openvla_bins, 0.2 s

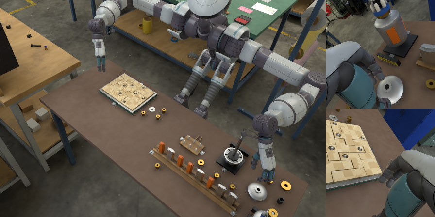R -401 -294 1771, -5 67 74, 9 74 -67, 79, tips 21 8 153, 30 108 155, 6 107 155. L 453 306 1273, -8 67 74, -30 -72 62, 42, tips 21 -27 153, 30 -89 155, 5 -89 154. Base. Camera 1243, 6 -68 -73

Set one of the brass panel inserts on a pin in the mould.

128 128 128 128 128 128 170 128 128 128 128 128 128 128 128 128 163 136 141 131 103 101 90 128 128 128 128 128 128 128 128 128 128 128 128
